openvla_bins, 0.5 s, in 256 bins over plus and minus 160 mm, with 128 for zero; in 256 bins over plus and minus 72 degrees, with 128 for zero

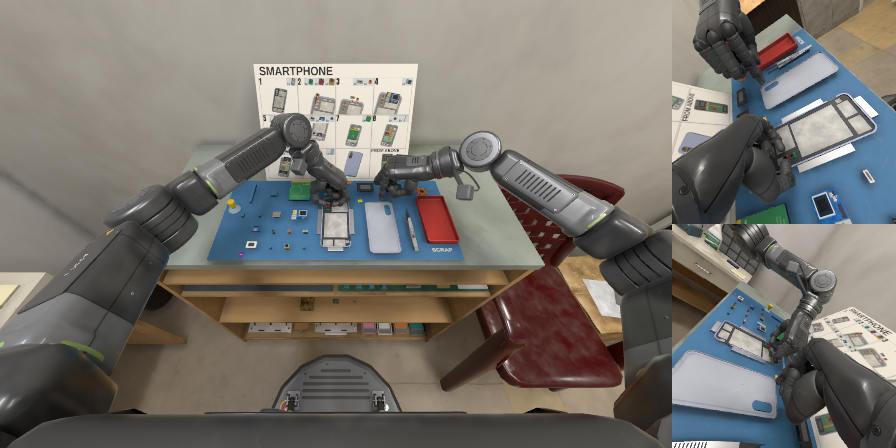R 118 -70 591, -33 50 80, -91 -40 -12, 0, tips 21 45 80, 17 48 125, 6 44 75, -10 40 66, -23 39 60. L -19 -48 644, -14 71 69, -98 -3 -17, 5, tips 17 -32 107, 18 -60 108, 7 -44 69, -10 -40 61, -22 -40 55. Base. Head 0 50. Camera 494, 0 -61 -79

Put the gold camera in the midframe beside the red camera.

128 128 128 128 128 128 0 128 128 128 128 128 128 128 128 128 128 128 128 128 128 128 100 143 88 134 133 124 11 128 128 128 128 127 128 127 128 131 128 128 131 129 129 132 128 128 128 128 128
